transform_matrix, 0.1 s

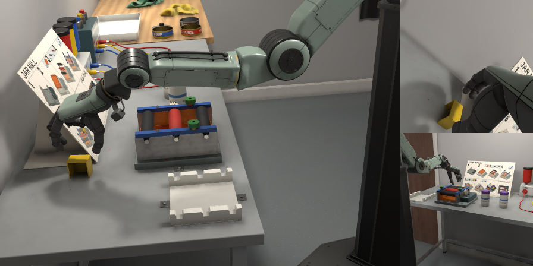R 681 -493 92, -3 -28 -96, 64 -74 19, 66, tips 20 13 149, 30 99 150, 8 98 150, -13 48 80. Base. Camera 1210 492 646, -62 -65 -45, -70 71 -5
matrix: 0.767 0.640 -0.033 0.681 0.609 -0.744 -0.277 -0.493 -0.202 0.193 -0.960 0.092; gripper: 0.066; thumb: 0.020 0.013 0.149; index: 0.030 0.099 0.150; middle: 0.008 0.098 0.150; ring: -0.013 0.048 0.080
base: 0.000 0.000 0.000

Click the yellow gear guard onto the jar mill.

matrix: 0.767 0.641 -0.034 0.680 0.611 -0.745 -0.269 -0.497 -0.198 0.185 -0.963 0.073; ring: -0.014 0.048 0.080
